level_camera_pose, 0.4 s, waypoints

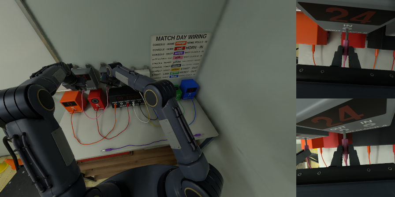R -281 479 572, -49 80 34, 87 47 15, 13. L -438 478 539, -6 91 41, 99 0 16, 13. Base. Camera 726, 0 72 69, 100 0 0
R430620393451580534587547515013 L390619385494591541599500516013 B500500500

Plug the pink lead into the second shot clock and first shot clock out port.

R429620400451580535587547513000 L389619391493590542599500517000 B499500500
